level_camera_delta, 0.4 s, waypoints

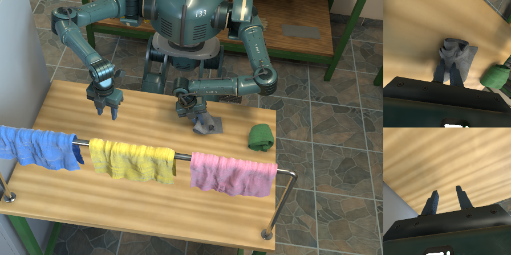R -206 1205 977, 0 100 0, 93 0 -36, 43. L 127 1383 1100, 39 92 -1, 92 -39 -2, 14. Base. Camera 2210, 6 79 61, 100 -7 0

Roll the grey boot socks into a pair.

R500500500 L504500500500500491492 B500500500
